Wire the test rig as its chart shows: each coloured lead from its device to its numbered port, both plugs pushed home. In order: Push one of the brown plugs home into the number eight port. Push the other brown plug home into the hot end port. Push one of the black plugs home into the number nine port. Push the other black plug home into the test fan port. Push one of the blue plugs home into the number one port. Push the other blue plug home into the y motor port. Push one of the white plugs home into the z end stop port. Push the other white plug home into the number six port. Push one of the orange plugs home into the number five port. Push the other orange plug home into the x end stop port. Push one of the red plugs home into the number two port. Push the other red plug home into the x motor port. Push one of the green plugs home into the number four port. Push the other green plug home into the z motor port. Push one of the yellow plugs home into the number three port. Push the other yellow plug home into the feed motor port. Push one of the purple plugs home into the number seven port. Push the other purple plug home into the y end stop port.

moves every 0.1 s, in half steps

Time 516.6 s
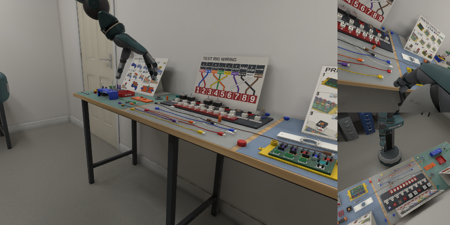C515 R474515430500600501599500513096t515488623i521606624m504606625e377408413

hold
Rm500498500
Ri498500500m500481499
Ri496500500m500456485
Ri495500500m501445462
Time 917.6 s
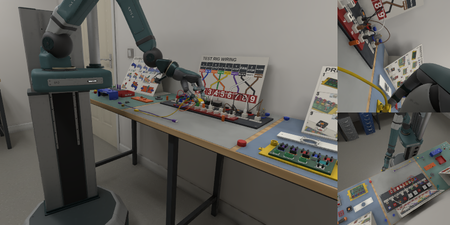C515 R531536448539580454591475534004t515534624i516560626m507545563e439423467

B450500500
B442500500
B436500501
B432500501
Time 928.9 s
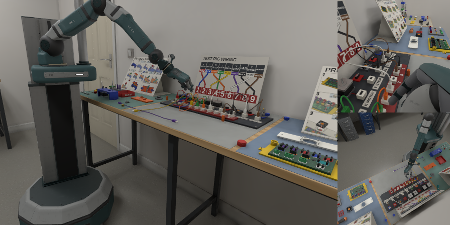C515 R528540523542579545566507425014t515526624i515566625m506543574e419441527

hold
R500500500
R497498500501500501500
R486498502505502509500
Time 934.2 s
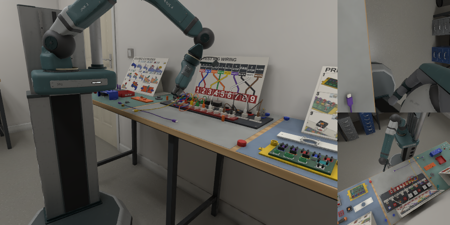C515 R512535464471573562461550422012t515528624i515566625m506543574e461433459

B545502561
B551503568
B554504574
B555504576
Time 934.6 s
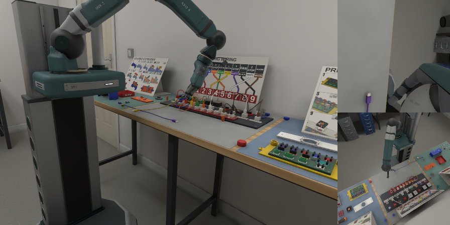C515 R525536473460573555477550417012t515528624i515566625m506543574e475433458

R500500503500498500500 B553504571
B548503563
R500500500500500500500 B540502553
B530501540
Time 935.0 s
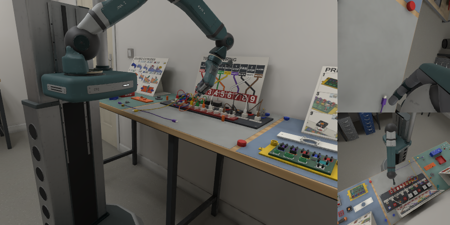C515 R536536484450573546493550414012t515528624i515566625m506543574e490433459

B518501526
R497498497
hold
hold
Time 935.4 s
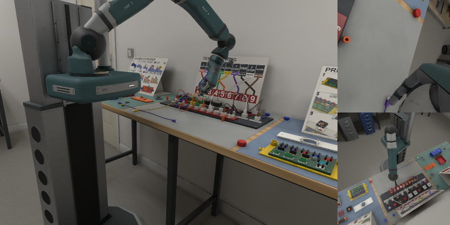C515 R538536486448573544497550414012t515528624i515566625m506543574e493433460

hold
hold
hold
R474500510497498506500
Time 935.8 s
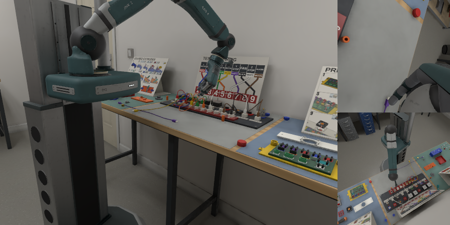C515 R538536486448573544497550414012t515528624i515566625m506543574e493433460

R447500522493496510500
R422500534489492515500
R409500537487490518500
R401500540482488519500
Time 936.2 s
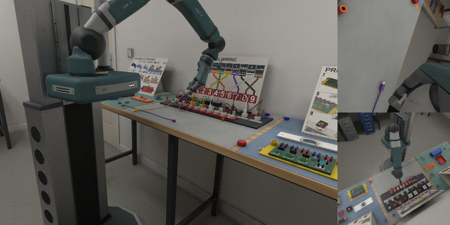C515 R524536492439571536497543410012t515528624i515566625m506543574e489431465

R399500541481486518500
R398500543481482518500
R398502543480480516500
R396502541478478515500
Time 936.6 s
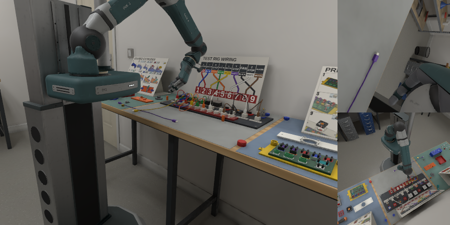C515 R502536500428567519504530405012t515528624i515566625m506543574e482431475

R396502541477476513500
R398502543477474513500
R401508543477472510500
R406526540477472508500
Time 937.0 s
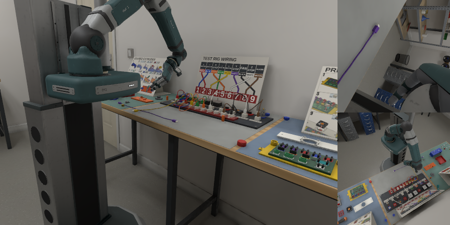C515 R480536507422563494520514403012t515528624i515566625m506543574e473434488

R414546536479474506500
R431566528481478504500
R450574522486484502500
R468568513491490502500
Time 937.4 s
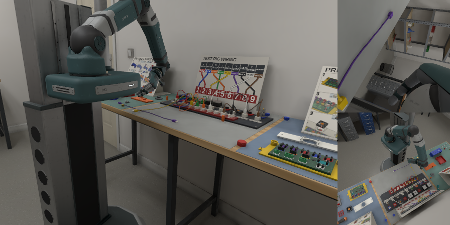C515 R464548513424558472535502406012t515528624i515566625m506543574e466446502

R481552506496494501500
R491530502
hold
hold
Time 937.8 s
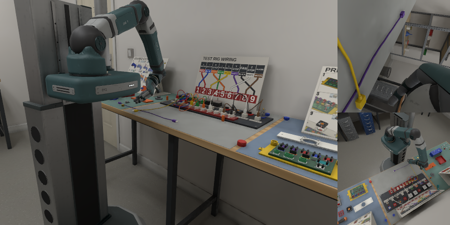C515 R462555514424557469538500408012t515528624i515566625m506543574e465452507

hold
R500500500500500500500
R500504500t500499500i500501500
R500526503
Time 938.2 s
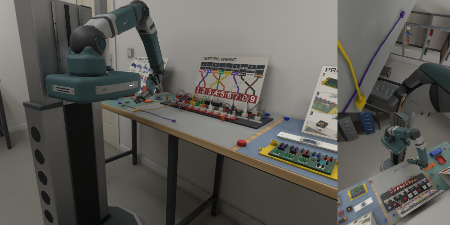C515 R462556514424557469538500407013t515528624i515567625m506543574e465452507

R500552506
R498562504
R500554503
R500530500
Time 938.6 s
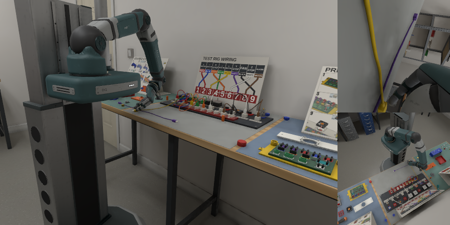C515 R462566515424557468538500408014t515527624i515567625m506543574e467461510

R500512500
R499502499501500499500
R499502499
Rt502499501
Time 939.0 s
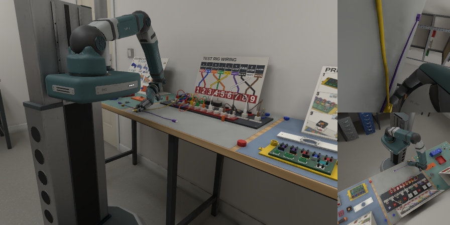C515 R462567515425557468538500408013t514527624i515567625m506543574e467461510

Rt502504500i501495500
Rt501504500
Rt501505500i501494500
Rt501504500i501493500
Rt501504500i501492499
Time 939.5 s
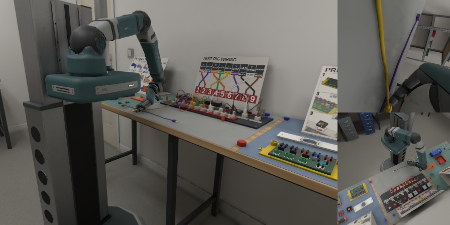C515 R462567515425557468538499408008t514532624i515565627m506543574e467461510

Rt501504500i501491499
Rt501504500i502490499
Rt501504500
Rt501501499i501493498
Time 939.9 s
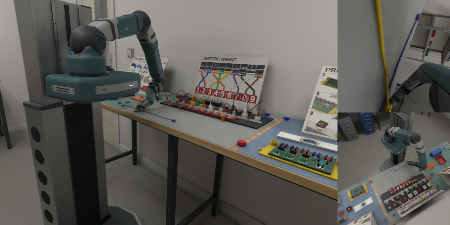C515 R462567515425557468538499408004t515534625i515563627m506543574e467461510

Rt501507498i502488496m500500499
Rt502513495i503481493m500500497
Rt502517494i504478492
R501500501m500500497
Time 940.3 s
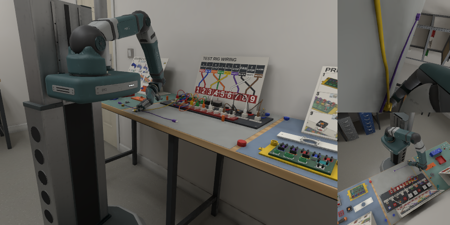C515 R462567514424557468538499408002t515536624i515562626m506544571e467461510

R504476502503500500500t502515495m500500497
R508448500506502500500m500500497
R523432498516504499500t501513496i502482494m500500497
R541434497527506497500t501511497i502484495m500500497
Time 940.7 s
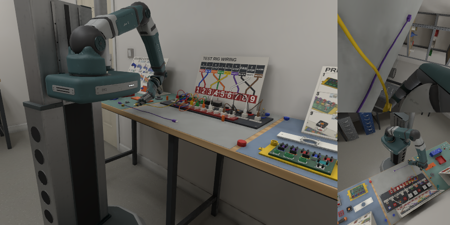C515 R465558515424560474537506407002t515535624i515560626m506544568e467453507

R555450498534508496500t501510497i502487496m500500497
R561470498536508494500t501508498i502491497m500500497
R559482499537506493500m500500497
R561484501537504490500
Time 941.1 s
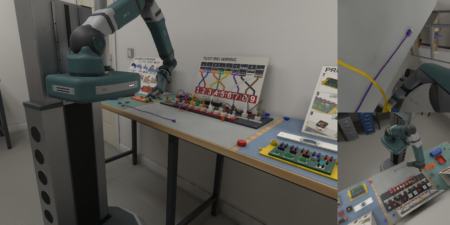C515 R477552516426567494533529410003t515534625i516560626m506544564e471440495

R558482501537502487500m500501498
R558482501537500484500
R559482502536500483500
R559482502535498482500
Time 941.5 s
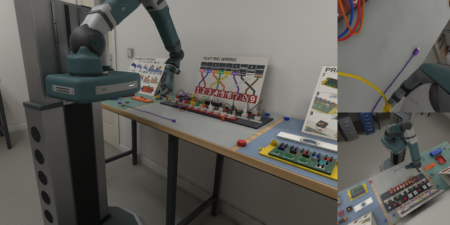C515 R490548517433573513536548420004t515534625i516560626m506545563e473431485

R562482502533498480500
R559484502532496479500t502510497i501490497
R559484502532494476500t502509497i501491497
R559484502531494474500
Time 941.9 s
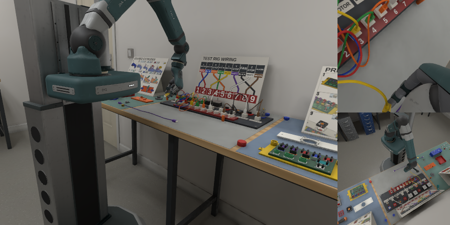C515 R504545518443577529547559434004t516534624i516560626m506545563e473425476

R559482502528494474500t501509497
R561482504527494473500
R561484504525492471500
R561484501524492470500i501490497
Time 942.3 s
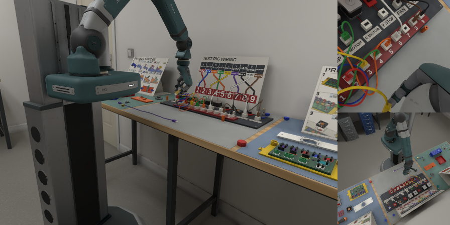C515 R515542519455580540559560447004t516534624i516560626m506545563e471420470

R561484501522492468500t501511497i501488497
R561484501521490467500t501513496i502486496
R559484502520490465500t501514495i502485495
R559484502518492467500t501512496i502486495
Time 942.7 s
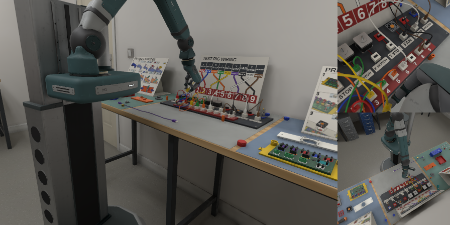C515 R529539520471581551577551462003t516535624i515560626m506545563e471418466

R557486499515492469500t501514496i502485495
R551488499513492469500t501509498i502490497
R541490500511494474500t500508498i501491497
R531492498508496482500t501509497i502490497
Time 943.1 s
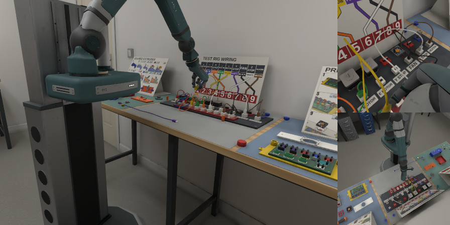C515 R540536521484581557588538470004t515534624i515560626m506545563e472418464

R518494499503498489500i501491497
R507498499
hold
hold
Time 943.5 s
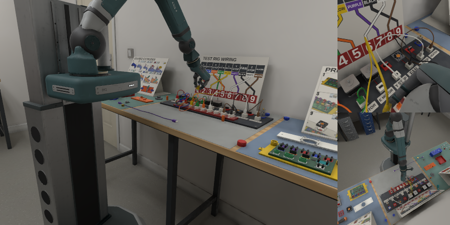C515 R541536521486581558589536471003t515534624i515561626m506545563e473419464

hold
hold
B495500498
B485500494
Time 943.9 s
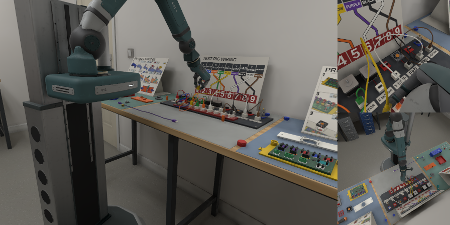C515 R541536520487581558588536470003t515534624i515561626m506545563e472419464

B471500491
B458500492
B447500490
B439500485
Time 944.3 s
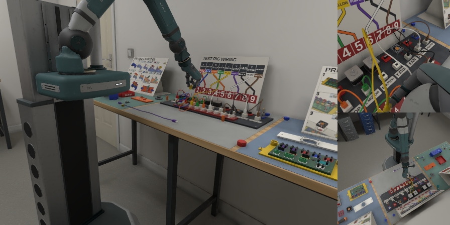C515 R530536524490581558587536466003t515534624i515561626m506545563e460419469

B434500483
Rt500508498 B434500482
B437500481
B444499482
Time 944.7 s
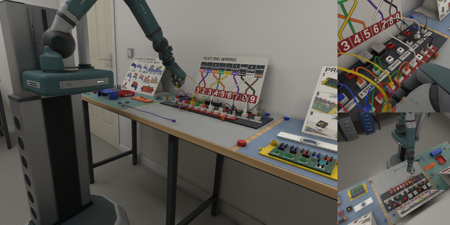C515 R512536532493581559585536461004t515534624i515560626m506545563e439419482

B453499485
B464499487
B478499490
hold
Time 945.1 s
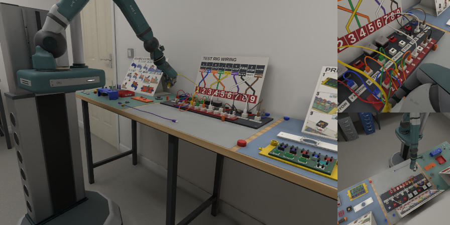C515 R503536536495581559584535458004t515534624i515560626m506545563e427419489

hold
hold
hold
R499498501500500500500
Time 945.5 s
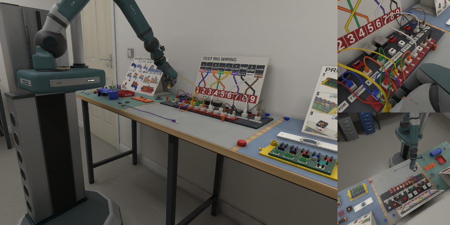C515 R503536536495581559584536458004t515534624i515560626m506545563e427419489

R500500500
hold
hold
B500500500
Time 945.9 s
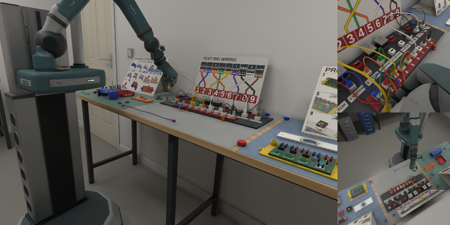C515 R504536536495581559583536458004t515534624i515560626m506545563e427419489

R499498499
R497494497500496492500
R496488496499490484500
R495484494499486479500
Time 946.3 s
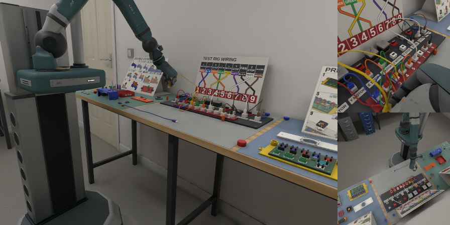C515 R503534535498581559588530462004t515534624i515560626m506545563e426418489

R495480494498484474500
R492480494498484474500
R492482494497486476500
R493486495498490480500
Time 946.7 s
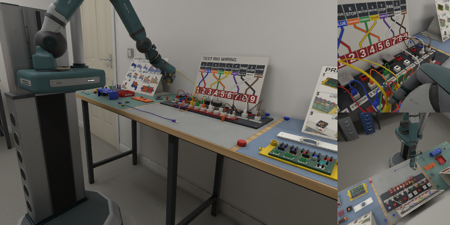C515 R502531534506581558595513471004t515534624i515560626m506545563e423415487

R497490497499494484500
R499494499
hold
R499500501500500500500
hold
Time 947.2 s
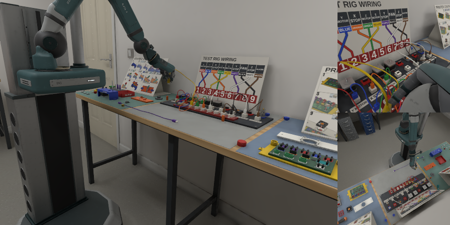C515 R502530533509581558596508473004t515534624i515560626m506545563e422415486

R500500500
hold
B496500499
B486500495
B472500489
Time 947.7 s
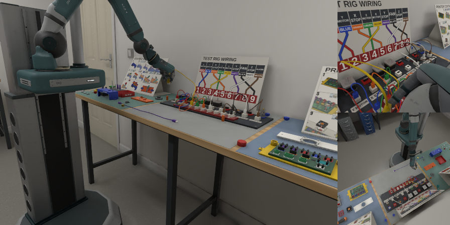C515 R501530534509581558596509473004t515534624i515560626m506545563e420415488

B459501483
B448501478
R499498499 B440501477
B435502476
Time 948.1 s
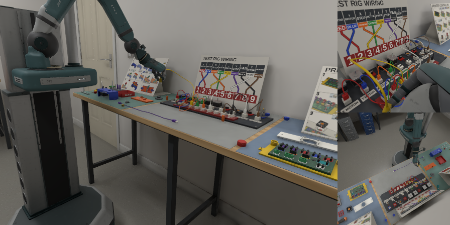C515 R488530540512581557594509468004t515534624i515560626m506545563e406415498

B434502475
B437502476
B443501481
B451501483
